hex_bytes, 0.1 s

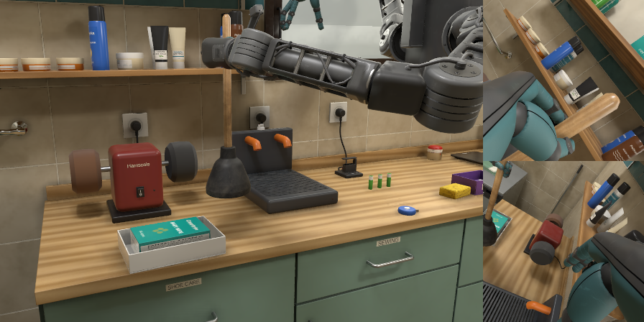R 196 -99 1391, 0 100 0, -97 0 -25, 96, tips 15 -12 123, 21 106 124, 4 106 125, -13 107 122. L -34 -24 1050, 22 1 98, 98 0 -22, 1, tips 14 -36 123, 20 -52 125, 4 -51 124, -13 -56 121. Base. Camera 450, 0 23 97, 100 1 0

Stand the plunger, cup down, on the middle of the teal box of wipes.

800800800800800800000800800800800800800800800800800800800800800800800800800FFF80080080080080080080080080080080080091786082B
